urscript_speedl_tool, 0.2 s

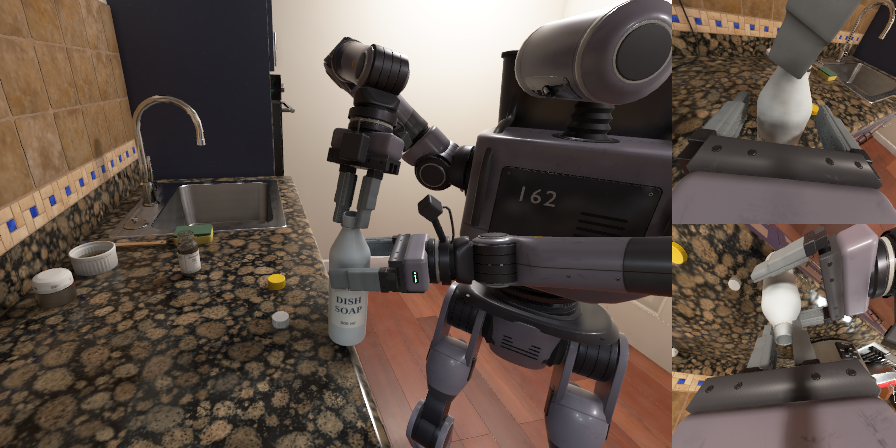R 28 188 468, -18 94 -28, 84 -1 -54, 25. L 26 263 470, -93 21 29, 30 1 95, 94. Camera 425, 1 39 92, 100 -3 0

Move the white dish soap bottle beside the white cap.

speedl(in_tool([0.000, 0.000, 0.000, 0.00, 0.00, 0.00]), a=5) # right
rq_move(255) # right
speedl(in_tool([-0.002, -0.004, 0.003, 0.00, 0.00, 0.00]), a=5) # left
rq_move(109) # left
